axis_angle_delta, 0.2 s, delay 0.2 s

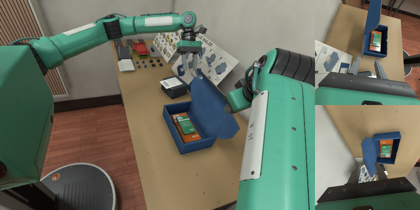R 714 -130 278, 32 44 -84, -94 5 -33, 44. L 734 203 220, -5 -60 -80, -100 0 5, 44. Base. Camera 365 -372 573, 27 68 -68, 95 -29 8

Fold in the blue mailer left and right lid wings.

right position: 2.8 -4.0 -4.2; rotation: 0.07 0.99 0.10 19.2
left position: 1.7 -0.3 -0.3; rotation: 0.75 -0.57 0.35 0.5
base: 0.0 0.0 0.0
